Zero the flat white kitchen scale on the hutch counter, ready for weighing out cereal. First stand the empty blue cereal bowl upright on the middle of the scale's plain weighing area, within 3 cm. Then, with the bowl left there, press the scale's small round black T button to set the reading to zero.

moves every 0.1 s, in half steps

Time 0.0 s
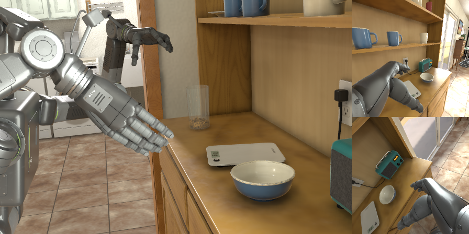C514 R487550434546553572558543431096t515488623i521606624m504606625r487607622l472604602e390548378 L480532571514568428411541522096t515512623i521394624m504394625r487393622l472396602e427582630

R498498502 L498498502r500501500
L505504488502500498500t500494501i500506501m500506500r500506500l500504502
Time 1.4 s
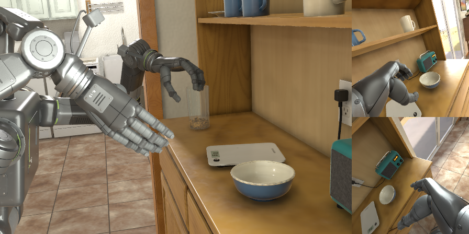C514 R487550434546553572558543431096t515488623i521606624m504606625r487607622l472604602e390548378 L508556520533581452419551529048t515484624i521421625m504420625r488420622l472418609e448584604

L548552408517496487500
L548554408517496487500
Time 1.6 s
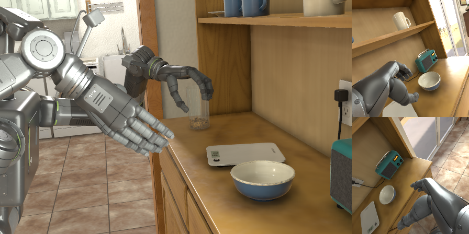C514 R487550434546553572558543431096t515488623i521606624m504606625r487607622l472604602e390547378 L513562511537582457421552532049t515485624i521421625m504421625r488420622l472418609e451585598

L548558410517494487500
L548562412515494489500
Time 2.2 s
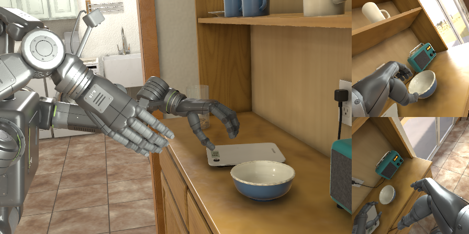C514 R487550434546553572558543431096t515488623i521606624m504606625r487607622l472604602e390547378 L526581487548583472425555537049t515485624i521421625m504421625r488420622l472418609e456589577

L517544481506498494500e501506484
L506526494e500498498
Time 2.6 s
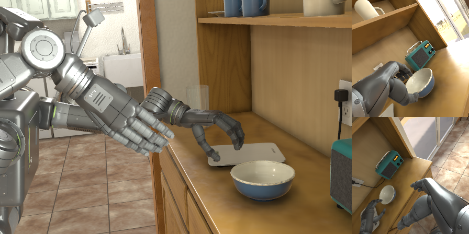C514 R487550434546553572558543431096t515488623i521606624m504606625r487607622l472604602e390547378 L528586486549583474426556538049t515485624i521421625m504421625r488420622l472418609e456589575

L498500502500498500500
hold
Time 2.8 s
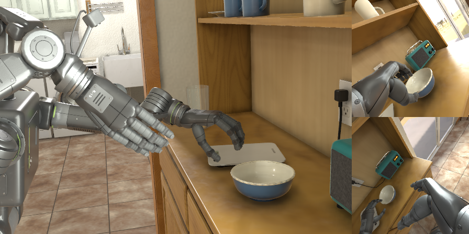C514 R487550434546553572558543431096t515488623i521606624m504606625r487607622l472604602e390547378 L528586486550583474426556538049t515485624i521421625m504421625r488420622l472418609e456589575

hold
L502512500t500497500i500503500m500503500r500503500l500504500
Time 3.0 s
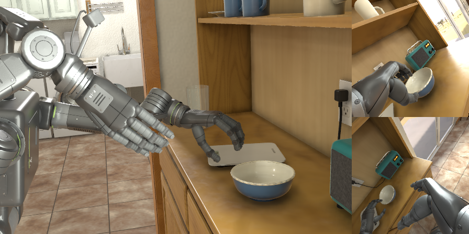C514 R487550434546553572558543431096t515488623i521606624m504606625r487607622l472604602e390547378 L528586486550583474426556537049t515485624i521421625m504421625r488420622l472418609e456590575

L506530498t500495500i500505500m500505500r500505500l500506500
L508546496i500505500m500505500r500505500l500506500
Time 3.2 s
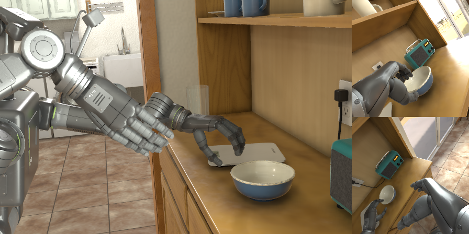C514 R487550434546553572558543431096t515488623i521606624m504606625r487607622l472604602e390547378 L529590485550583474426556537042t515482624i521424625m504424625r488424622l472423609e456591575

L508548496t500496500i500505500m500505500r500505500l500506500
L508546496t500497500i500505500m500505500r500505500l500506500e498510502
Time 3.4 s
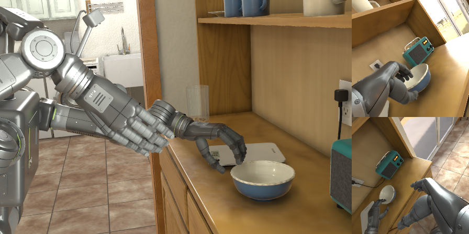C514 R487550434546553572558543431096t515488623i521606624m504606625r487607622l472604602e390547378 L530595485549583474426556537037t515480624i521427625m504427625r488427622l472426609e455594574

L506540496t500497500i500505500m500505500r500505500l500505500e502496506
L506530500t500496500i500505500m500505500r500505500l500505500e502494504
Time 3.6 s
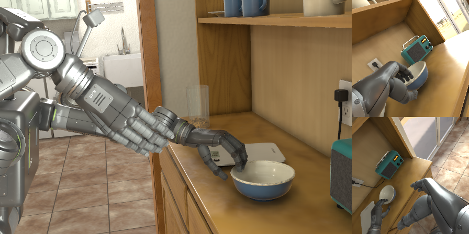C514 R487550434546553572558543431096t515488623i521606624m504606625r487607622l472604602e390548378 L531600484549583474426556537032t515478624i521431625m504431625r488430622l472430609e455594575

L504520500t500496500i500505500m500505500r500505500l500505500
L502508502t500496500i500505500m500505500r500505500l500505500
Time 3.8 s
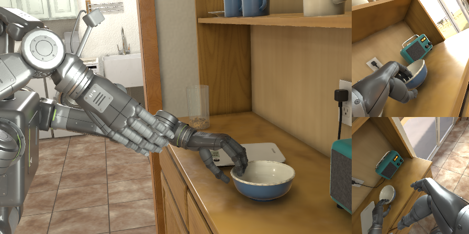C514 R487550434546553572558543431096t515488623i521606624m504606625r487607622l472604602e390547378 L531601484550583474426556537027t515476624i521434625m504434625r488433622l472432609e455594575

L498504500t500496500i500505500m500505500r500505500l500505500
Lt500496500i500505500m500505500r500505500l501505500
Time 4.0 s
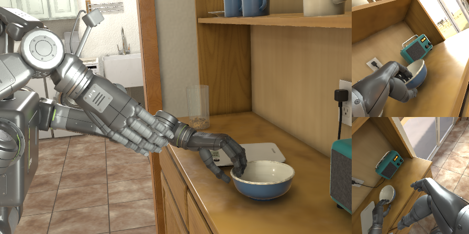C514 R487550434546553572558543431096t515488623i521606624m504606625r487607622l472604602e390547378 L531601484550583474426556537021t515473624i521437626m504437625r488436622l471434609e455594575

Lt500496500i500505500m500505500r500505500l501506500
Lt500496500i500506500m500505500r500505500l501506500
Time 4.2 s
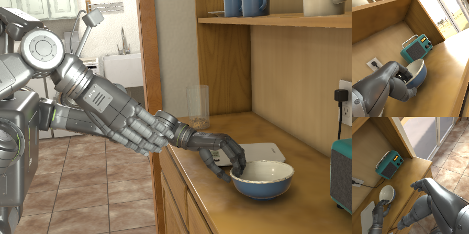C514 R487550434546553572558543431096t515488623i521606624m504606625r487607622l472604602e390547378 L531601484550583475426556537016t515471624i521440626m504440625r488440622l471436610e455594575

Lt500495500i500506500m500505500r500505500l501506500
Lt500495500i500506500m500505500r500505500l502507500
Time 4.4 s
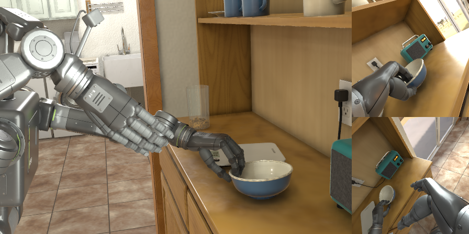C514 R487550434546553572558543431096t515488623i521606624m504606625r487607622l472604602e390547378 L531601484551583475426556537009t515468624i521444626m504443625r488443622l470439610e455594575

Lt500495500i500506500m500505500r500505500l502507499
L498504500t500495500i500505500m500505500r500505500l502507499
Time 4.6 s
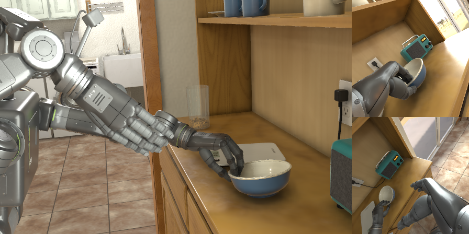C514 R487550434546553572558543431096t515488623i521606624m504606625r487607622l472604602e390547378 L531601484550583475426556537004t515466625i521447626m504447625r488446622l470442610e455594575

Lt500499500i500503499m500502500r500505500l502506499
Lt501487495i499508496m500502498r500506500l502507500
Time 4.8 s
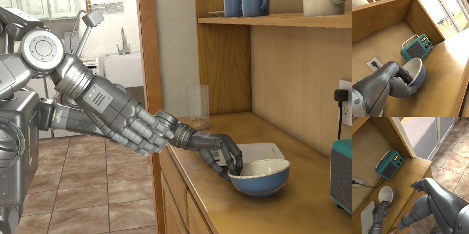C514 R487550434546552572558543431096t515488623i521606624m504606625r487607622l472604602e390548378 L531601484550583475426556538003t515466625i521448626m504448625r487449622l470446609e455594575

Lt502474489i499514494m500504497l502505500
Lt504466483i498518491m500506496
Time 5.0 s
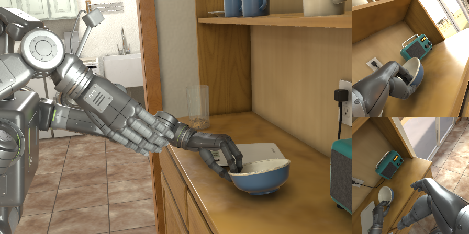C514 R487550434546552572558543431096t515488623i521606624m504606625r487607622l472604602e390548378 L531601484550583475426556538000t516463624i522447626m504450624r487451622l470448610e455594575

Lt503469485i498520491r501506497
Lt502468485i496521490m501506497
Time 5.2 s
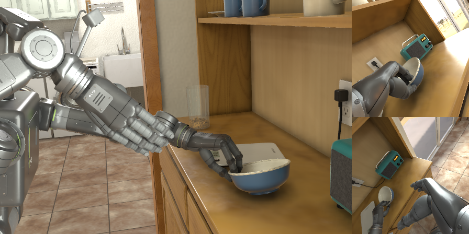C514 R487550434546553572558543431096t515488623i521606624m504606625r487607622l472604602e390547378 L532601484550583475426556537000t517463624i522447626m504450623r487452622l471449610e455594575

L496494500
L498482500
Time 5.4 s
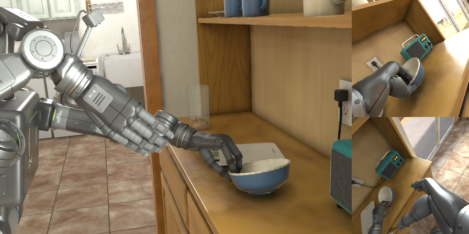C514 R487550434546553572558543431096t515488623i521606624m504606625r487607622l472604602e390547378 L531601484550583475426556538000t517463624i523447626m505450623r487452622l471449610e455594575

L498464510500500502500
L499444524500496504500
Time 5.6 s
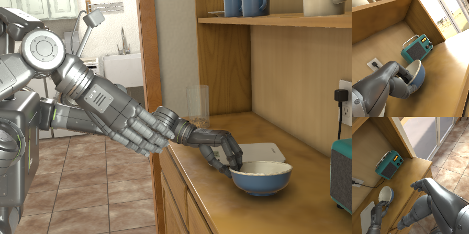C514 R487550434546553572558543431096t515488623i521606624m504606625r487607622l472604602e390547378 L532598485549584475425555538000t517463624i523447626m505450624r487451622l472450609e455593575

L502434550502490506500
L503432576504486508500
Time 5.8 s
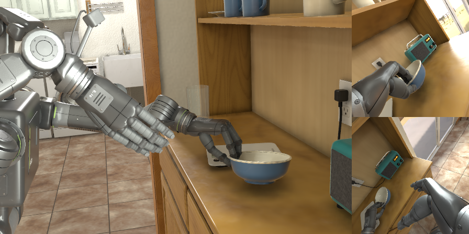C514 R487550434546553572558543431096t515488623i521606624m504606625r487607622l472604602e390547378 L532591490548585478422552535000t517463624i523447626m505450624r487451622l472450609e456589577

L506442598504482510500t501469485r502506497l501501500e500458550
L505452606503482512500e495462558
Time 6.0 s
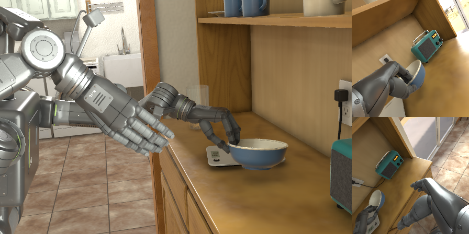C514 R487550434546553572558543431096t515488623i521606624m504606625r487607622l472604602e390547378 L533586501545587482418549531000t517463624i523447626m505450624r488451622l472450609e456585582

L507464608503482512500e494468556
L507472608503482512500e490476554
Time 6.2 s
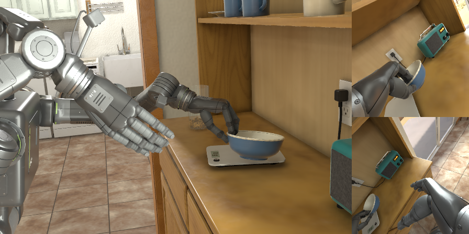C514 R487550434546553572558543431096t515488623i521606624m504606625r487607622l472604602e390548378 L533584511542590485414544526000t517463624i523447626m505450624r488451622l473451609e455582588

L507476610503482512500e488480552
L505484612505482512500e484482551
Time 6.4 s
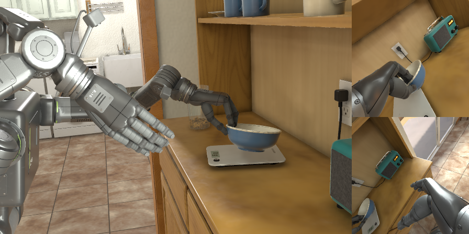C514 R487550434546553572558543431096t515488623i521606624m504606625r487607622l472604602e390548378 L534582525538592490410539520000t517463624i523447626m505450624r488451622l473451609e453579596

L505496604506482510500e484490545
L506506592504484510500e482496541
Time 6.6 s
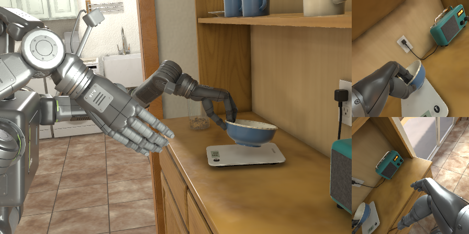C514 R487550434546552572558543431096t515488623i521606624m504606625r487607622l472604602e390547378 L535582533536593493408536516000t517463624i523447626m505450624r488451622l473451609e452578598

L503516570502488508500t500469485m500505497
L502520544
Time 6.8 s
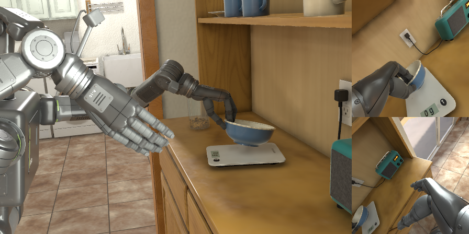C514 R487550434546553572558543431096t515488623i521606624m504606625r487607622l472604602e390548378 L535584539533594494407533513000t517463624i523447626m505450624r488451622l473451609e451579601

L499518520502498500500
hold
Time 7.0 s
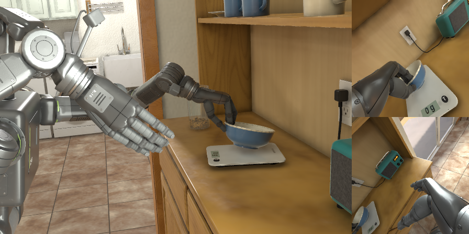C514 R487550434546553572558543431096t515488623i521606624m504606625r487607622l472604602e390548378 L535586541533594495407533513000t517463624i523447626m505450624r488451622l473451609e450580603

hold
hold
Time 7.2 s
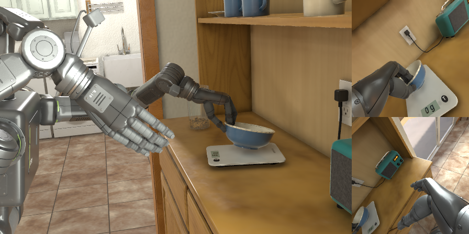C514 R487550434546552572558543431096t515488623i521606624m504606625r487607622l472604602e390548378 L535586540533594495407533513000t517463624i523447626m505450624r488451622l473451609e450580603

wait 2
L498496504
L496494504t499470485i496522489r501507496
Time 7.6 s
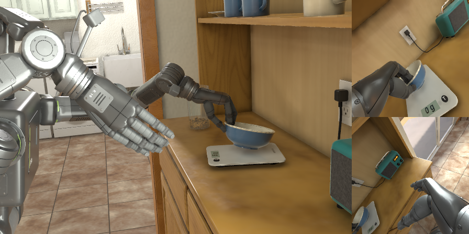C514 R487550434546553572558543431096t515488623i521606624m504606625r487607622l472604602e390548378 L535586541533594495407533513000t517463624i523447626m505450624r488451622l473451609e450580603

L496492504
hold
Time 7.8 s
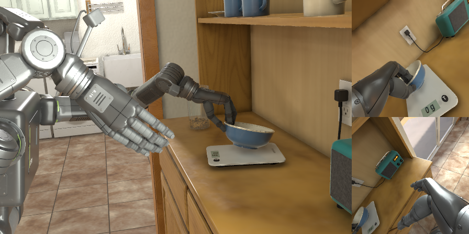C514 R487550434546553572558543431096t515488623i521606624m504606625r487607622l472604602e390548378 L535586541533594495407533513000t517463624i522447626m505450624r488451622l473451609e450580603

hold
hold
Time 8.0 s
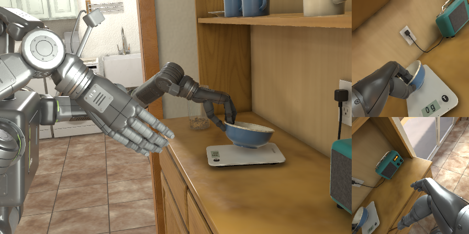C514 R487550434546553572558543431096t515488623i521606624m504606625r487607622l472604602e390548378 L535586541533594495407533513000t517463624i522447626m505450624r488451622l473451609e450580603

hold
L496500502
L496506502
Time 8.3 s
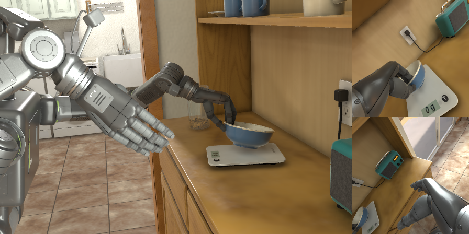C514 R487550434546553572558543431096t515488623i521606624m504606625r487607622l472604602e390548378 L535586541533594495407533513000t517463624i522447626m505450624r488451622l473451609e450580603

L498508502
L498508502
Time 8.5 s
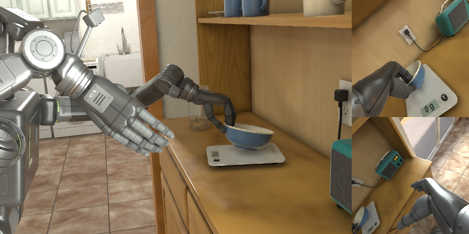C514 R487550434546553572558543431096t515488623i521606624m504606625r487607622l472604602e390548378 L535588541533594495407533513000t517463624i522447626m505450624r488451622l473451609e450581603

L498508502
L496510502t498470486m500505498
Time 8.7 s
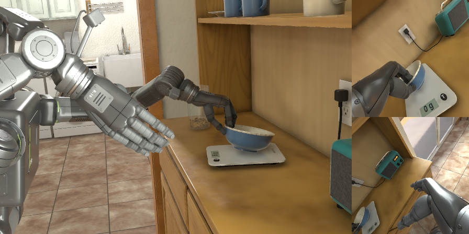C514 R487550434546553572558543431096t515488623i521606624m504606625r487607622l472604602e390548378 L535589541533594495407533513000t517463624i522447626m505450624r488451622l473451609e449581603

L496508502
L498506502
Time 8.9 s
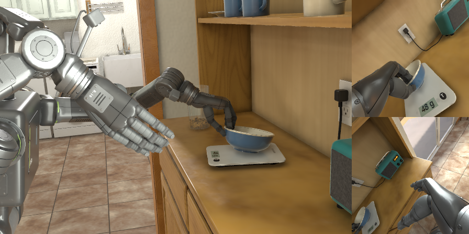C514 R487550434546553572558543431096t515488623i521606624m504606625r487607622l472604602e390548378 L535590541533594495407533513000t516463624i522447626m504450624r488451622l473451609e449582603

L498506502
L498510502
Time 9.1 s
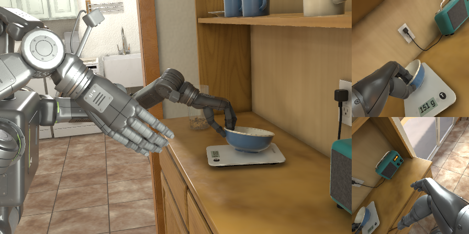C514 R487550434546553572558543431096t515488623i521606624m504606625r487607622l472604602e390547378 L535591541533594495407533513000t516463624i522447626m504450624r488451622l473451609e449583604

L498510500
L498510500
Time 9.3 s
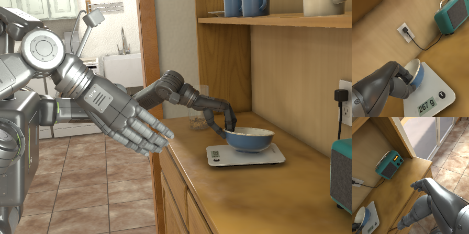C514 R487550434546553572558543431096t515488623i521606624m504606625r487607622l472604602e390548378 L535592541533594496407534513000t516463624i522447626m504450624r488452622l473451609e449584604

L498510500
L498512502
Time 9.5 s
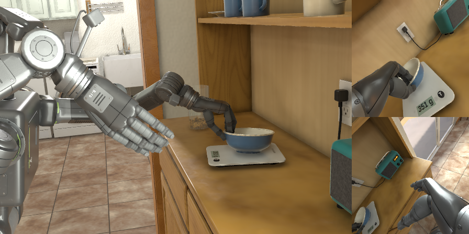C514 R487550434546553572558543431096t515488623i521606624m504606625r487607622l472604602e390547378 L535593541533594496407534513000t516463624i522448626m504450624r488452622l473451609e449584604

L498512502
L498494502
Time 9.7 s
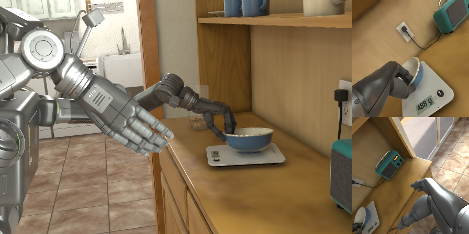C514 R487550434546553572558543431096t515488623i521606624m504606625r487607622l472604602e390547378 L535594541534594496407534513000t516463624i522448626m504450624r488452621l472452609e449585604

hold
Lt498469485r501505497l502500500
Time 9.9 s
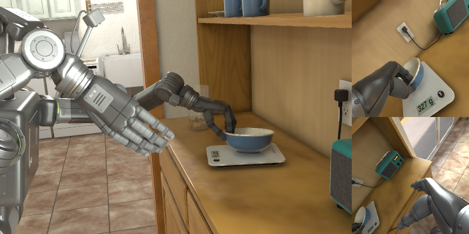C514 R487550434546553572558543431096t515488623i521606624m504606625r487607622l472604602e390548378 L535593541533594496407534513000t516463624i522448626m504450624r488452621l472451609e449584604

hold
hold
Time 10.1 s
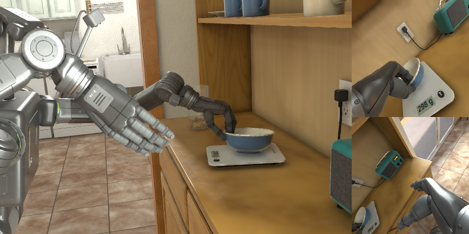C514 R487550434546553572558543431096t515488623i521606624m504606625r487607622l472604602e390548378 L535593541533594496407533513000t516463624i522448626m504450624r488452621l473451609e449584604

hold
L498500502t498478491i498515493m500503498r500504498
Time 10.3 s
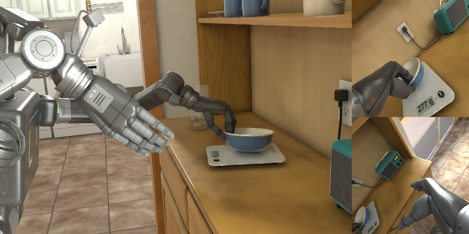C514 R487550434546553572558543431096t515488623i521606624m504606625r487607622l472604602e390548378 L535593541533594496407533513000t516463624i522448626m504450624r488452621l473451609e449584604

Lt499493498i499504498m500501499r500501499l501500500
L498502502t500501500i500499500m500499500r500499500l500499500
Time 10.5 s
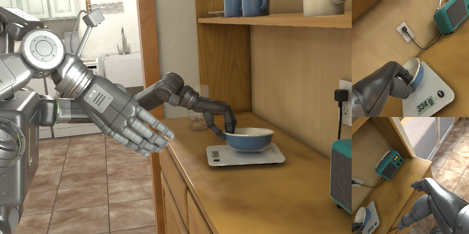C514 R487550434546553572558543431096t515488623i521606624m504606625r487607622l472604602e390548378 L535593541533594496407534513001t516464624i521447626m504450624r488451621l473451609e449585604

L500500502t500501500i500499500m500499500r500499500l500498500
Lt500501500i500498500m500498500r500498500
